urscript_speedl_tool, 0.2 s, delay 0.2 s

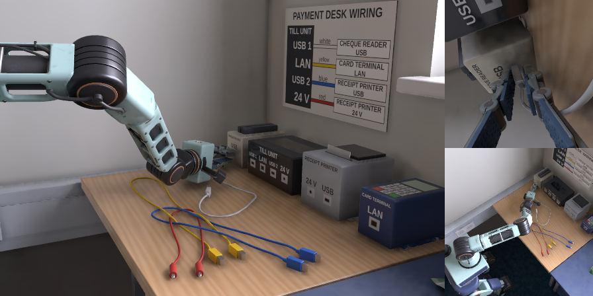R 10 337 1261, 49 14 86, -13 99 -9, 16. Camera 372, 0 24 97, 100 0 0

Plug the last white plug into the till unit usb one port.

speedl(in_tool([-0.001, -0.010, -0.034, -0.09, -0.11, -0.16]), a=5)
rq_move(204)
